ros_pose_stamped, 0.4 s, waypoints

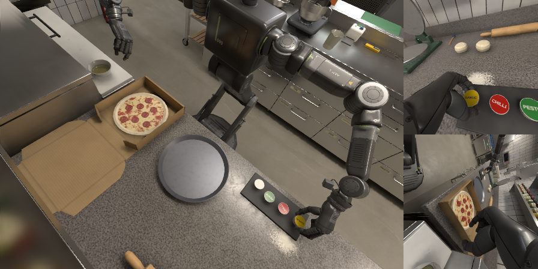R 421 -325 163, 52 8 -85, -15 99 0, 21, tips 15 22 124, 15 72 125, 6 43 75, -10 40 66, -21 39 60. L 357 690 38, 22 -34 -91, -83 -55 0, 35, tips 16 -22 124, 24 -72 125, 6 -72 125, -10 -40 61, -21 -39 55. Base. Camera 744 431 765, -44 -29 -85, -70 70 12
right_pose: {position: {x: 0.4206, y: -0.3253, z: 0.1628}, orientation: {x: -0.074, y: 0.960, z: 0.019, w: 0.270}}
right_gripper: {position: 0.0210}
right_thumb: {thumb_x: 0.0152, thumb_y: 0.0216, thumb_z: 0.1241}
right_index: {index_x: 0.0152, index_y: 0.0719, index_z: 0.1249}
right_middle: {middle_x: 0.0063, middle_y: 0.0434, middle_z: 0.0746}
right_ring: {ring_x: -0.0098, ring_y: 0.0402, ring_z: 0.0659}
right_little: {little_x: -0.0213, little_y: 0.0390, little_z: 0.0597}
left_pose: {position: {x: 0.3570, y: 0.6902, z: 0.0377}, orientation: {x: 0.862, y: -0.463, z: 0.182, w: 0.099}}
left_gripper: {position: 0.0347}
left_thumb: {thumb_x: 0.0156, thumb_y: -0.0223, thumb_z: 0.1243}
left_index: {index_x: 0.0236, index_y: -0.0716, index_z: 0.1250}
left_middle: {middle_x: 0.0061, middle_y: -0.0723, middle_z: 0.1251}
left_ring: {ring_x: -0.0097, ring_y: -0.0398, ring_z: 0.0614}
left_little: {little_x: -0.0207, little_y: -0.0394, little_z: 0.0554}
base: {forward: 0.0000, left: 0.0000, turn_left: 0.000}

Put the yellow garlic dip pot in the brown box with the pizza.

right_pose: {position: {x: 0.4205, y: -0.3256, z: 0.1628}, orientation: {x: -0.074, y: 0.960, z: 0.019, w: 0.271}}
right_thumb: {thumb_x: 0.0152, thumb_y: 0.0219, thumb_z: 0.1242}
right_index: {index_x: 0.0151, index_y: 0.0719, index_z: 0.1248}
right_middle: {middle_x: 0.0068, middle_y: 0.0435, middle_z: 0.0739}
right_ring: {ring_x: -0.0104, ring_y: 0.0402, ring_z: 0.0660}
right_little: {little_x: -0.0209, little_y: 0.0390, little_z: 0.0602}
left_pose: {position: {x: 0.3561, y: 0.6906, z: 0.0685}, orientation: {x: 0.862, y: -0.463, z: 0.183, w: 0.098}}
left_gripper: {position: 0.0198}
left_thumb: {thumb_x: 0.0154, thumb_y: -0.0277, thumb_z: 0.1233}
left_index: {index_x: 0.0236, index_y: -0.0696, index_z: 0.1250}
left_middle: {middle_x: 0.0059, middle_y: -0.0698, middle_z: 0.1248}
left_ring: {ring_x: -0.0098, ring_y: -0.0398, ring_z: 0.0593}
left_little: {little_x: -0.0207, little_y: -0.0404, little_z: 0.0528}
